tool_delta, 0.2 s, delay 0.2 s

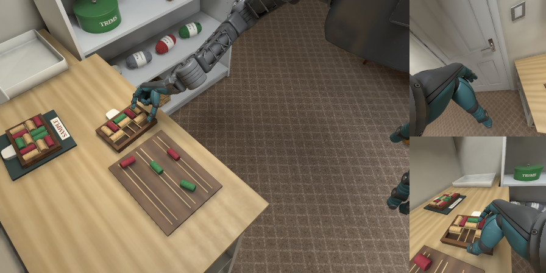R -215 736 624, -45 75 -48, -73 0 68, 44, tips 15 6 125, 15 87 125, 6 43 74, -10 40 66. L 274 363 201, -12 99 1, 35 3 94, 96, tips 15 12 123, 21 -106 124, 4 -106 125, -13 -107 122. Base. Camera 817, 0 82 58, 100 1 0

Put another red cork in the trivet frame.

R494405497499499502501t500500500m500500500r500500500 L500500500 B500500500
